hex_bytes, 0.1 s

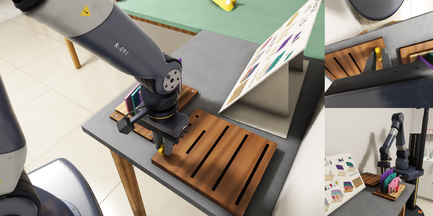R -24 465 341, 0 100 0, -80 0 60, 17. Camera 516, -4 70 72, 100 6 0

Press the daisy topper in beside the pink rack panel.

800800800800800800D77
